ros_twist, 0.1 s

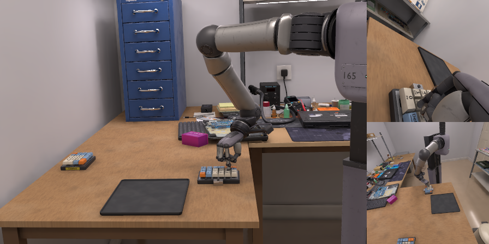R 109 -411 39, 23 10 -97, 97 -6 22, 0, tips 18 37 67, 15 40 105, 5 37 63, -9 34 55. Base. Camera 1040 461 464, -64 -74 -21, -75 66 -5

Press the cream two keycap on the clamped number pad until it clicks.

twist: {linear: {x: -0.002, y: -0.001, z: 0.069}, angular: {x: 0.00, y: 0.00, z: 0.00}}
gripper: {position: 0.000}
thumb: {thumb_x: 0.000, thumb_y: 0.000, thumb_z: 0.000}
index: {index_x: 0.000, index_y: 0.000, index_z: 0.000}
middle: {middle_x: 0.000, middle_y: 0.000, middle_z: 0.000}
ring: {ring_x: 0.000, ring_y: 0.000, ring_z: 0.000}
cmd_vel: {linear: {x: 0.000, y: 0.000}, angular: {z: 0.00}}
